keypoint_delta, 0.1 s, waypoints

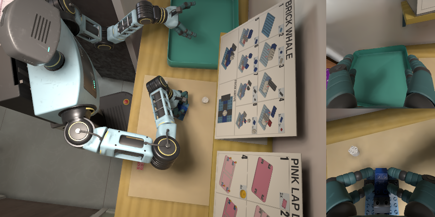R 90 1068 252, 56 80 -24, -39 0 -92, 24, tips 19 -20 109, 19 20 109, -19 20 109, -19 -21 109. L 114 870 596, 87 47 17, 4 28 -96, 112, tips 19 66 131, 19 -66 131, -19 -66 131, -19 66 131. Base. Camera 1147, -1 97 23, 100 1 0

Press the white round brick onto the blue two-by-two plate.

R518494500502500504499500496t500500500i500501500m500500500r500500500 L500500500500501500500501500 B500500500
